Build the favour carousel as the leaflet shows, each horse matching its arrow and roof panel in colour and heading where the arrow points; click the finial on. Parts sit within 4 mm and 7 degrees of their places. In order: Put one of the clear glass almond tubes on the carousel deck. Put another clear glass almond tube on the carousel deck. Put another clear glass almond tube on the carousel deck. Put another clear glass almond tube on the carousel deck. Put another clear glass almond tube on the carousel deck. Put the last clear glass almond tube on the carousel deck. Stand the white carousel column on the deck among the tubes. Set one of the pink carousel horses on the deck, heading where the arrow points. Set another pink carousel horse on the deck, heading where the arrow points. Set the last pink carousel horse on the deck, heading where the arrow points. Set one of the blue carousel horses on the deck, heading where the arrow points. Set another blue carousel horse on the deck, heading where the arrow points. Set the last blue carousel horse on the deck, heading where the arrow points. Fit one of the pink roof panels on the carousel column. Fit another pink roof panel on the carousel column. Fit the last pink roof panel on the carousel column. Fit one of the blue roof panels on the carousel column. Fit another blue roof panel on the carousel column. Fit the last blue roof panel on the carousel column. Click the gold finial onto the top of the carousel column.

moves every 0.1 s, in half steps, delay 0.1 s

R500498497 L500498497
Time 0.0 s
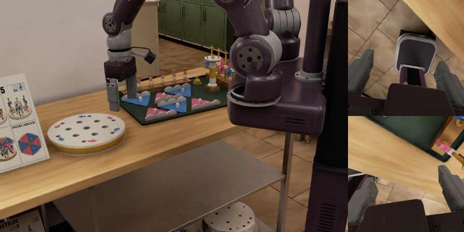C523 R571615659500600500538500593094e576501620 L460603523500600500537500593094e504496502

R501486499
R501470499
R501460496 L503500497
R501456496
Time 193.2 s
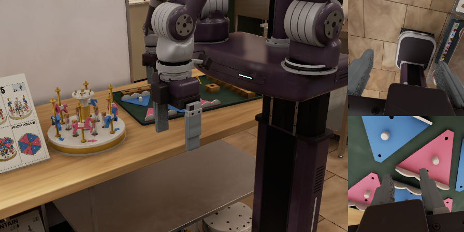C523 R475636673499600498549502587040e494528630 L499587432500600500442500581094e540480458

R550538556503466501500
R527518530504482500500
R513506513504492500500
hold
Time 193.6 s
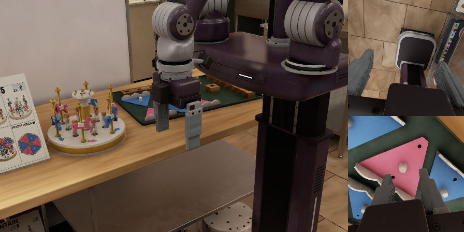C523 R486645686499600499523501597040e501544635 L499587432500600500442500581094e540480458

hold
hold
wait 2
R499498498
R498498497
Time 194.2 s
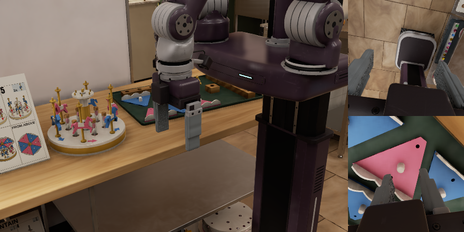C523 R487646686500600500523501597040e502544635 L499587432500600500442500581094e540480458

hold
hold
hold
R501504495
R498514489502498499500
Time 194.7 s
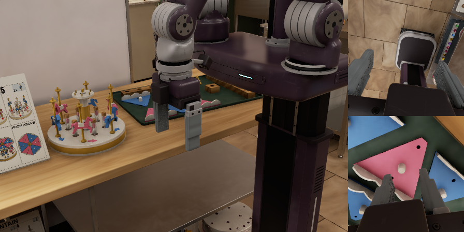C523 R486646686500600500523500597040e502544635 L499587432500600500442500581094e540480458

R497528488
R498538489502498499496
R501534495
R502524496500500500488
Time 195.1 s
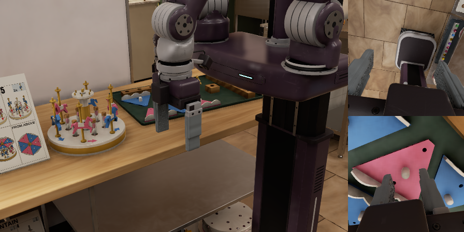C523 R486652684500600501522499598040e501549634 L499587432500600500442500581094e540480458

R502516499
R502512499
R502506499
hold
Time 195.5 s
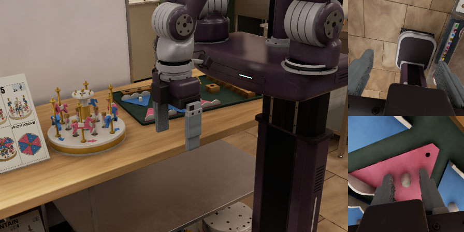C523 R486656684501600500522500598039e501554634 L499587432500600500442500581094e540480458

hold
R500498500501500502479
hold
R502498499
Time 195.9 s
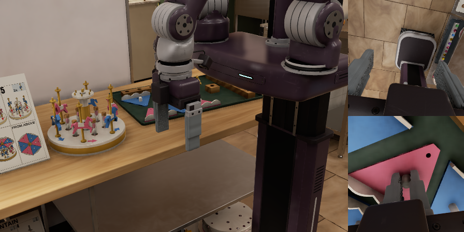C523 R486657684500600500521500598013e501554633 L499587432500600500442500581094e540480458

hold
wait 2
R501484497
R501468497
R500436496500502500500
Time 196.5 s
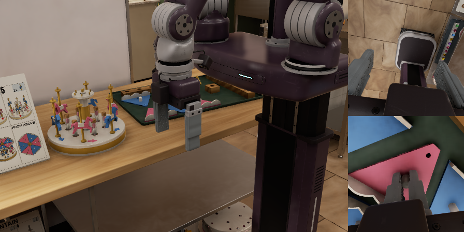C523 R486656684500600501522499598013e501553634 L499587432500600500442500581094e540480458

R493408492499506498500
R475392473497520499500
R454388451497538499500
R431386427497556499500
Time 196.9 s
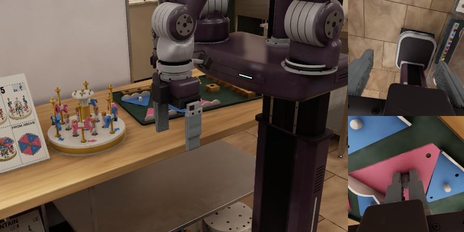C523 R483638682500600502529499596013e499533633 L499587432500600500442500581094e540480458

R414386411497568499500
R409390406497574499500
R408400404496576500500
R408426404496576500500
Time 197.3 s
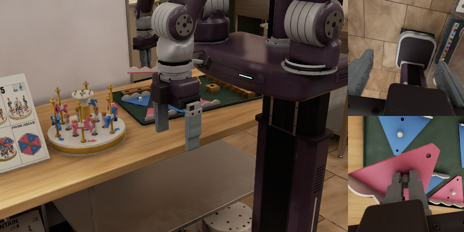C523 R466614664500600502570498571013e490508620 L499587432500600500442500581094e540480458

R409456406497574499500
R407480407498574501500
R408492404498576501500
R408496404498576501500
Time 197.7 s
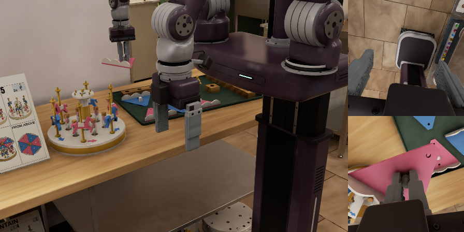C523 R445604643501600501598499522013e479499606 L499587432500600500442500581094e540480458

R409498406499576503500
R409498406499576503500
R408498404499576503500
R406498405499576503500
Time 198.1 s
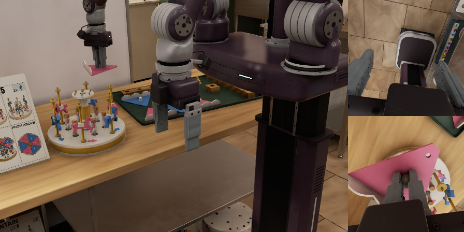C523 R425603622501600500593499465013e469500595 L499587432500600500442500581094e540480458

R410500407499574503500
R415506413501568502500
R427514425501560502500
R453522449499540503500
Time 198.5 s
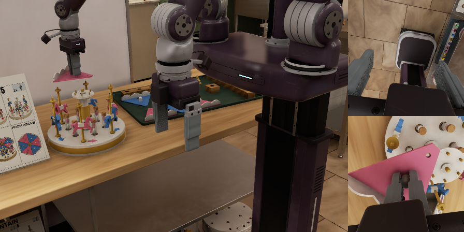C523 R405604602501600501561500421013e458506583 L499587432500600500442500581094e540480458

R477526474499520503500
R492516491
hold
hold
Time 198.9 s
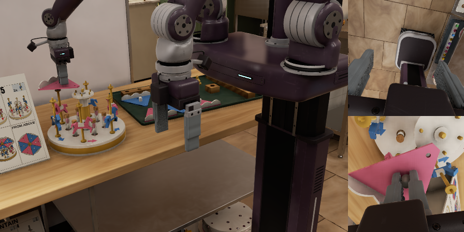C523 R398609595500600500544500410013e454513579 L499587432500600500442500581094e540480458

hold
hold
hold
hold
R504496500
